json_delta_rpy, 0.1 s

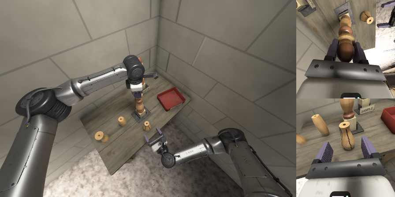R 373 -39 809, 88 44 -17, 45 -89 0, 80. L 552 31 1023, 0 0 -100, -100 -7 0, 42. Base. Head -4 58. Camera 229 -5 1468, 53 -4 -85, -7 -100 0

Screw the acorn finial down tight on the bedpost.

{"left": {"position": {"x": 0.1, "y": 0.1, "z": -0.5}, "grip": 0.05}}
